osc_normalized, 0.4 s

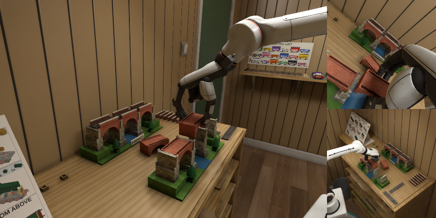R 514 186 175, 2 -4 -100, 94 34 1, 51, tips 22 29 176, 33 102 178, 9 102 178, -14 60 80, -31 59 72. Base. Camera 72 667 417, 74 -59 -32, -62 -79 2

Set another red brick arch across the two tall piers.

[0.001, 0.008, -0.039, 0.007, -0.003, 0.010, 0.47, 0.000, 0.000, 0.000, 0.000, 0.000, 0.000, 0.000, 0.000, 0.000, 0.000, 0.000, 0.000, 0.000, 0.000, 0.000, 0.000, 0.000, 0.000]
